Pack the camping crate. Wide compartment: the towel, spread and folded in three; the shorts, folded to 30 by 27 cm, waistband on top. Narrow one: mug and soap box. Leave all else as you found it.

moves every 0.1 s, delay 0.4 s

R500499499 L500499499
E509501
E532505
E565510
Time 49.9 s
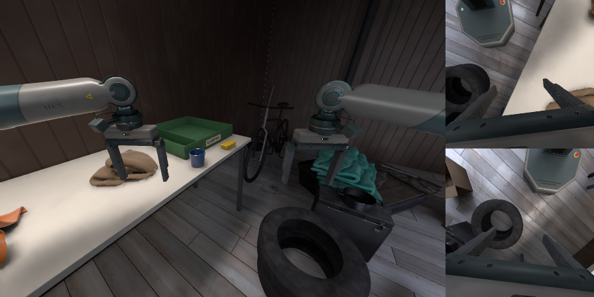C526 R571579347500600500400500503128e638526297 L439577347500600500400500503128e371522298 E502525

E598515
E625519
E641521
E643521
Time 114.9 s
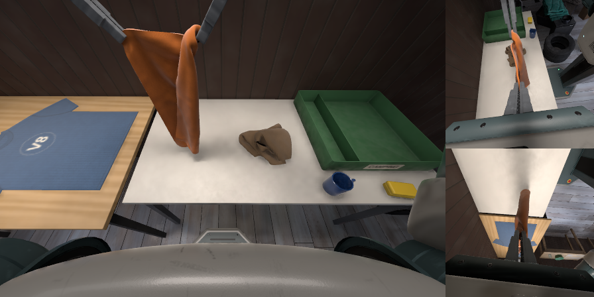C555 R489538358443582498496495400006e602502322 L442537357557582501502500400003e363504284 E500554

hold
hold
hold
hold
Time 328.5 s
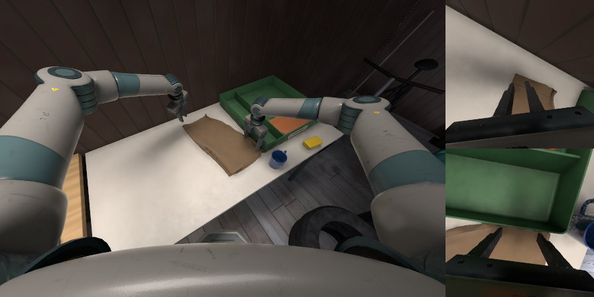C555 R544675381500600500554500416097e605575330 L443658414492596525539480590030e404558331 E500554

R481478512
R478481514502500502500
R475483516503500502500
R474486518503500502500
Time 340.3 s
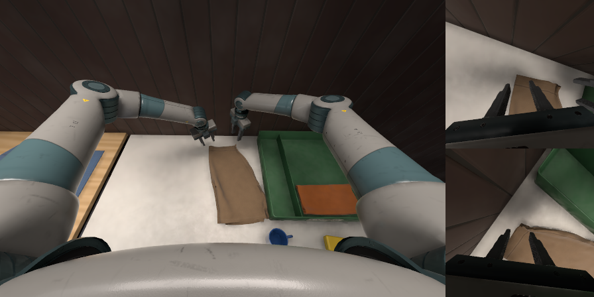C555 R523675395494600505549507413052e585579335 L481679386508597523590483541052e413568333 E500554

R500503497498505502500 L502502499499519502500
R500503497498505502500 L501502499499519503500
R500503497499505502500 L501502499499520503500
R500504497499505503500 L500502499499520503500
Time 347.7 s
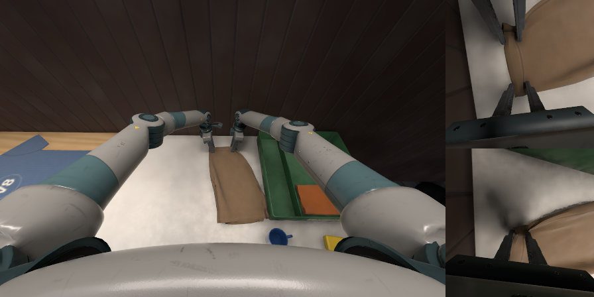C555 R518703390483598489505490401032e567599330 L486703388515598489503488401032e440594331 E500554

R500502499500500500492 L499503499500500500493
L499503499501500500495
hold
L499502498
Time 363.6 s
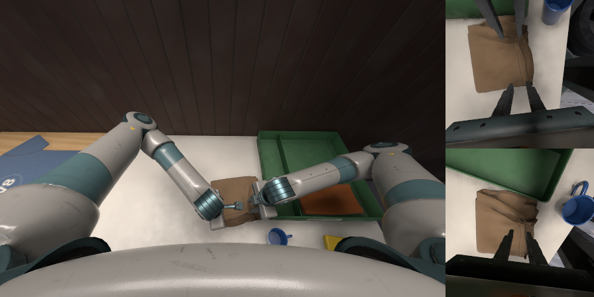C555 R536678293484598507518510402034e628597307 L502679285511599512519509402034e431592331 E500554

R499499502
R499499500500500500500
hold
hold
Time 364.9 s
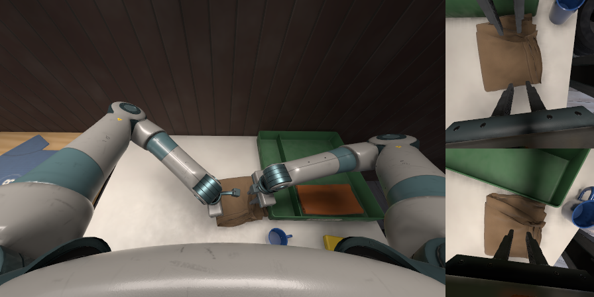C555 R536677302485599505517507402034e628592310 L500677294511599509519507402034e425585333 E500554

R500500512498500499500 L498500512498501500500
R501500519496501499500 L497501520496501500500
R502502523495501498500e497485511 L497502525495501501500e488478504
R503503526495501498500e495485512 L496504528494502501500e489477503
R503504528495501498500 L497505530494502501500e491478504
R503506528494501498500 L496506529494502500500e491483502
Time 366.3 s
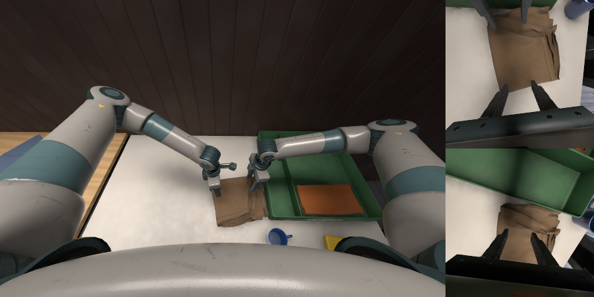C555 R539681322491599490515492401062e623585317 L497681315509599493514492401062e419573334 E500554

R501515513498500498500 L498515514498501500500
R501509508 L499509508
hold
L500500500500500500500
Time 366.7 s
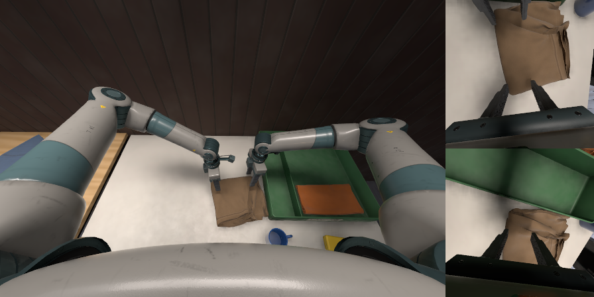C555 R540687330493599485513486402062e619586320 L496687324509599487513486402062e419574334 E500554

hold
hold
R499503499 L499503498
R498507499 L499508498
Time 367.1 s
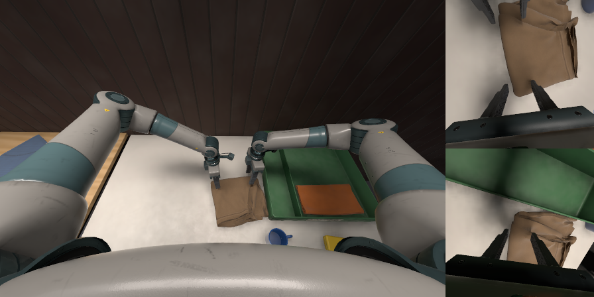C555 R540691334495598483513484402062e616588321 L496692328509598485512484402062e421577334 E500554

R497512498 L498512497
R497514498 L499514497
R496515497 L499515497
R496515496 L499515497
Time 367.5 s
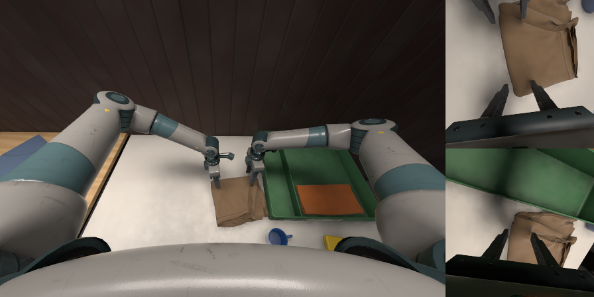C555 R540692334495598483513484402062e616588321 L496692328509598485512484402062e421577334 E500554

R497513497500500500500 L499513497
R498511497 L499511497
R499507498 L500507497
hold
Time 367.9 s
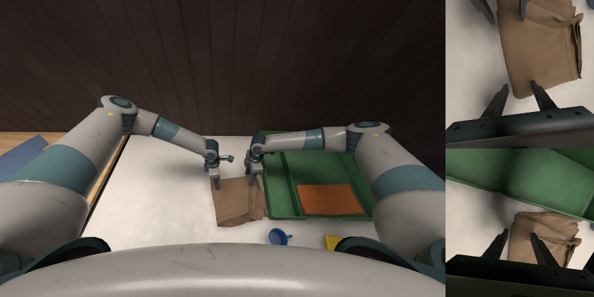C555 R539696334495598483513484402062e614591320 L496697327509598485512484402062e421580333 E500554

hold
hold
hold
hold
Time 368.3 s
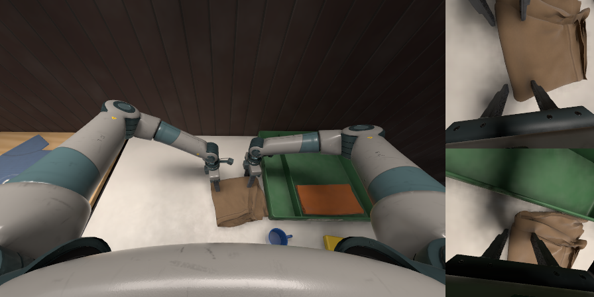C555 R538701333495598483513484402062e612594320 L496701327509598485512484402062e422584332 E500554

R500500499 L499500499
R500502499 L499501499
R499503498 L500502499
R499503498 L500503499
R499503498 L500503499
R499503498 L500502498
L500501498
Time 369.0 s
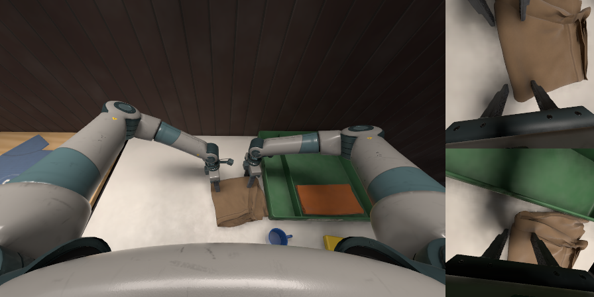C555 R539701333495598483513484402062e612594320 L496701326509598485512484402062e422584332 E500554

hold
hold
hold
R499502498499500500460 L499500499500500500460
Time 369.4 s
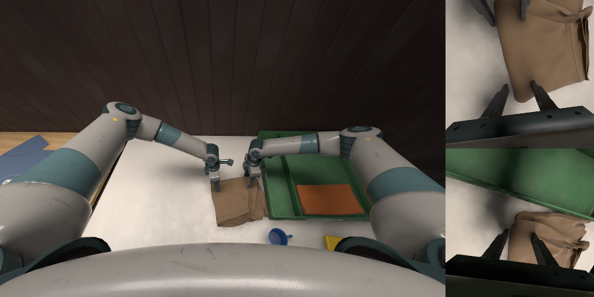C555 R538703333495598483513484402062e612595320 L496702326509598485512484402062e422585332 E500554

R499502498499500500460 L499500499500500500460
R500502498499500500460 L499501499500500500460
R500500499500500500490 L500501500500500500490
R500502499500500500492 L500503499500500500491
R500502499500500500491 L499502499500500500491
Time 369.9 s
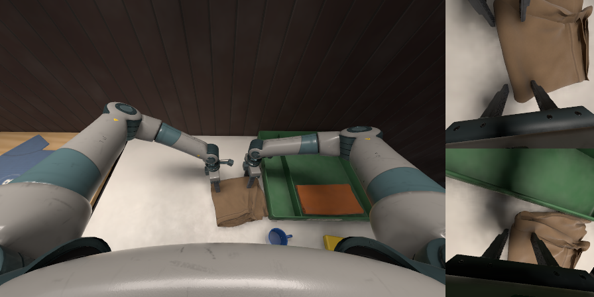C555 R538703333495599484513484402062e612595320 L496703326509598485512484402062e422585332 E500554

R500502499500500500492 L499502498501500500491
R501503499500500500493 L499503498501500500493
R501503499500500500493 L499503498500500500493
R501503499500500500494 L499503499500500500493
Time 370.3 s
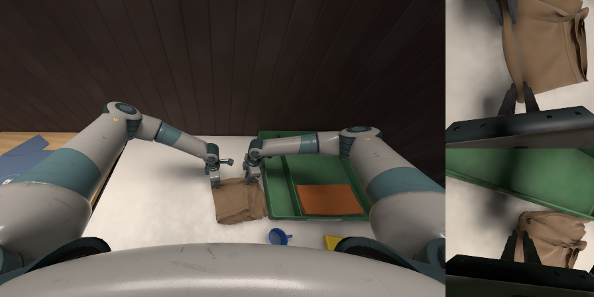C555 R538703333495598483513484402016e612595320 L496702327509598484512483402018e423585332 E500554

R501502499
L499502499
hold
hold
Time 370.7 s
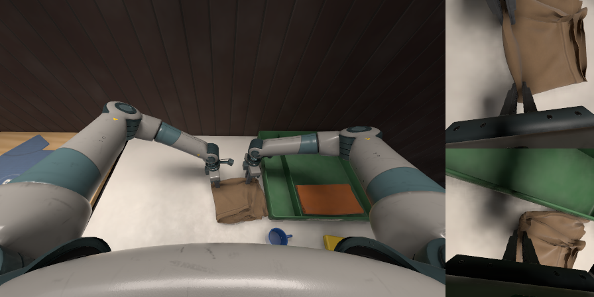C555 R538702333495598483513483402012e612595320 L496702327509598485512484402013e423584333 E500554

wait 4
R500497499 L499497499
R500491498502501500500 L498492498501500500500
R499485498 L497486498502500500500
R498480497503500500500 L496482497503500500500
R497476496 L496477496
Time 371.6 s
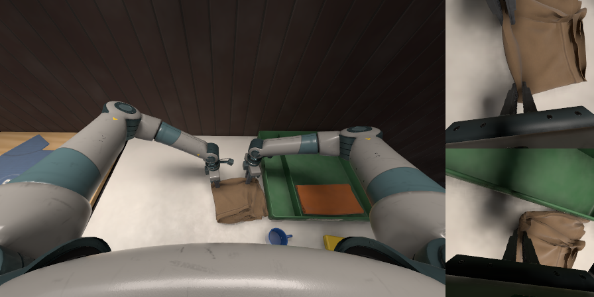C555 R538702333495598482513483402012e612595320 L496701327509598484512483402012e422584332 E500554

R496474495503500500500 L496474496503500500500
R496472495 L496472495
R496470494503500500500 L496470494503500501500
R497468493503500500500 L496469493503500501500e495477504
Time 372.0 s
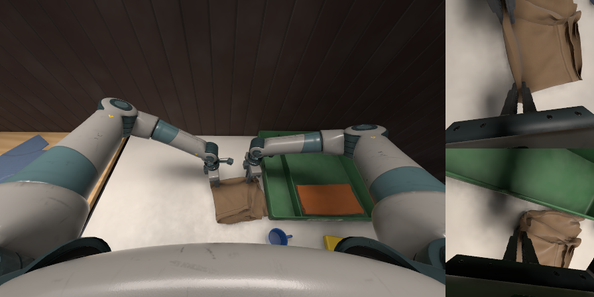C555 R538697332495599485513486402011e614593320 L495697326509599487512486402011e420582332 E500554

R496467492503500500500 L496468492504500501500
R496466492503500500500 L496467491
R496466491503500500500 L496466491503500500500
R497466492504500500500e505481504 L497466491503500500500
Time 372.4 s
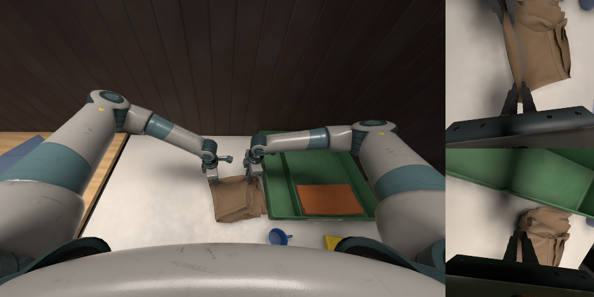C555 R537688330494599488513489401011e616589320 L494687324509599490512489401011e417576333 E500554

R498466492504500500500 L497466492504500501500
R499466492503500500500 L498467492504500501500
R499465492503500501500 L499466493504499501500e500477502
R500465493503500501500 L500466493504500501500e501474503
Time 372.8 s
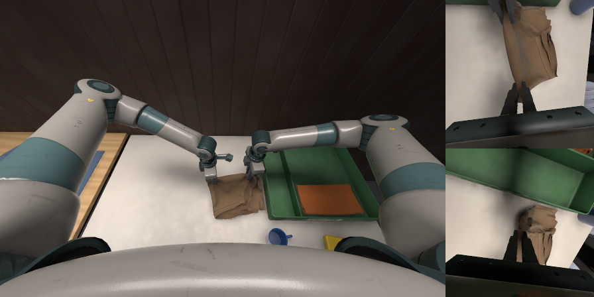C555 R535676328494600493513494401011e619584321 L493676322508600494512493401011e415568334 E500554

R500465493504500500500 L500465493504500501500e503475502
R500465494504500500500 L500465493504500501500e501475502
R500464495504500500500e502488501 L500464495e501474501
R501466496503500500500e505482501 L500466496503500500500e502473499
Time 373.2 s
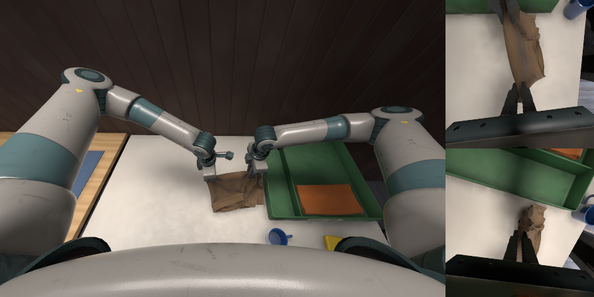C555 R535665326493600497513498401011e621577322 L493665320507600499513498401011e413561335 E500554

R501465497503500500500e504478502 L501465497503500500500
R502465499503500500500 L502465499503500500500
R502466499 L502466499503500501500
R502466501502500500500 L502466501
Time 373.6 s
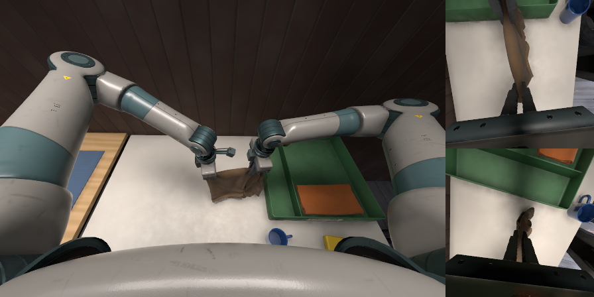C555 R535652324493600503513503401010e623571322 L493652318507600504513503401011e414551336 E500554

R503466503 L503467502502500501500
R503469503502500500500 L503469503
R503471503 L503471504502500500500
R503474504 L503474504502500500500e501477496
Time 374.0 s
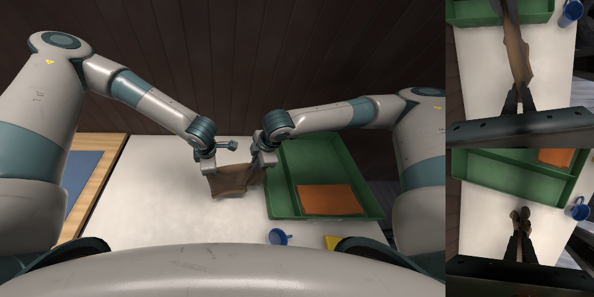C555 R536641324492600506512507401010e625563322 L494641318506600508513507401011e415542335 E500554

R503476504501500500500 L503476504
R503479504 L503479504501500500500
R503482503501500500500 L502482503501500500500
R501488502 L501488502
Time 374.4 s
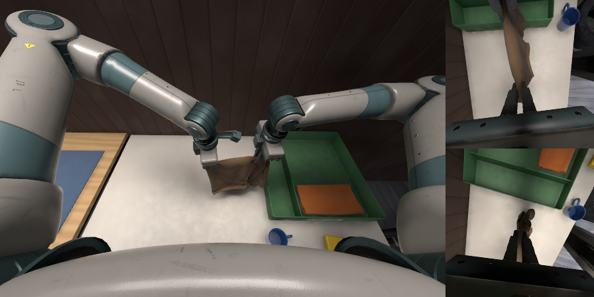C555 R537630326492599508512509401010e626556322 L495630319506599509513509401011e415534334 E500554

hold
hold
hold
hold
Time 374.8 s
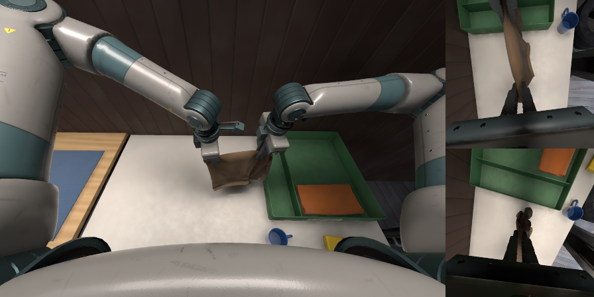C555 R538623327492599509512510401010e628551321 L496623321506599511513510401011e415527333 E500554

hold
hold
hold
hold
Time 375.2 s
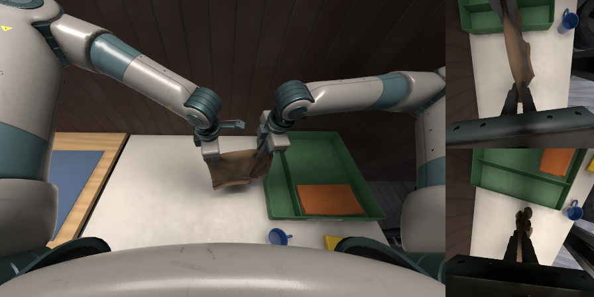C555 R538623328492599509512510401010e628551321 L496623321506599511513510401011e416526333 E500554

hold
hold
hold
hold
